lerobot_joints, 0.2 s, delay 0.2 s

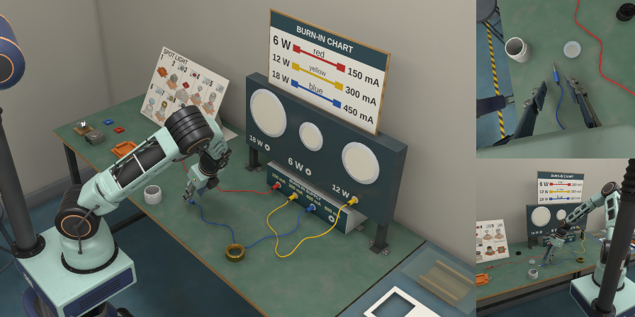R joints 41 49 50 115 -14 31 -79, 471 119 52, 1 47 -88, 100 -2 0, 48. Torso joints 339. Base. Camera -380 -1050 1229, 54 61 -58, 74 -67 -1
{"j1.pos": 41.3, "j2.pos": 48.6, "j3.pos": 50.2, "j4.pos": 115.0, "j5.pos": -14.2, "j6.pos": 30.7, "j7.pos": -79.2, "grip.pos": 35, "t1.pos": 339.2, "forward.pos": 0.0, "left.pos": 0.0, "turn_left.pos": 0.0}

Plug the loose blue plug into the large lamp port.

{"j1.pos": 37.7, "j2.pos": 51.3, "j3.pos": 47.3, "j4.pos": 114.5, "j5.pos": -15.5, "j6.pos": 27.1, "j7.pos": -78.1, "grip.pos": 17, "t1.pos": 339.3, "forward.pos": 0.0, "left.pos": 0.0, "turn_left.pos": 0.0}
